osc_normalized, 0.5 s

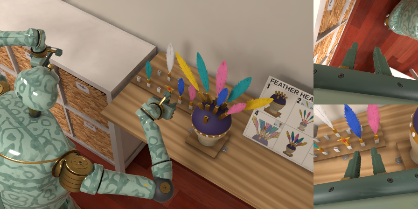R 656 -198 156, 82 17 -55, 19 -98 -2, 23. L 377 316 164, 0 0 -100, -88 -47 0, 34. Base. Camera -151 -930 1546, 43 44 -79, 71 -70 0

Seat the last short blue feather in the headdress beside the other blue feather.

[0.430, 0.215, -0.403, -0.015, -0.013, 0.012, 0.58, 0.000, 0.000, 0.000, 0.000, 0.000, 0.000, 0.39, 0.000, 0.000, 0.000]
